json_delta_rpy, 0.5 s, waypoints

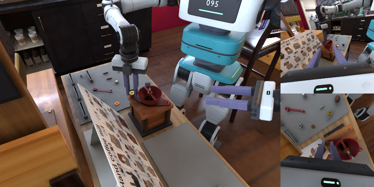R 495 -143 931, 0 -1 -100, -42 91 -1, 23. L 436 163 1037, 13 -95 -29, -99 -13 -1, 54. Base. Camera 932 272 1455, -57 -48 -66, -62 78 -3

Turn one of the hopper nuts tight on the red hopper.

{"right": {"rotation": {"roll": 0.3, "pitch": -0.1, "yaw": -44.3}, "grip": 0.13}, "left": {"position": {"x": 0.2, "y": -0.1, "z": 0.0}}}
